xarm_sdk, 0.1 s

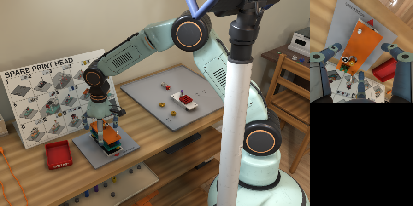R 420 303 77, 0 0 -100, 1 100 0, 106, tips 0 -61 147, 53 31 146, -52 30 147. Base. Camera -354 725 826, 61 -54 -57, -63 -77 6
arm.set_servo_cartesian([420.0, 302.6, 77.2, -179.8, -0.1, 179.4])
arm.set_gripper_position(633)
arm.move_thumb(0.0, -61.0, 146.7)
arm.move_index(53.0, 30.6, 146.2)
arm.move_middle(-52.4, 30.2, 146.5)
base.move(0.0, 0.0, 0.0)

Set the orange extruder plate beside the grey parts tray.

arm.set_servo_cartesian([419.8, 302.4, 77.2, -179.8, -0.1, 179.4])
arm.set_gripper_position(569)
arm.move_thumb(0.0, -52.0, 146.7)
arm.move_index(45.0, 25.6, 146.2)
arm.move_middle(-44.4, 26.2, 146.5)
base.move(0.2, 0.0, 0.0)
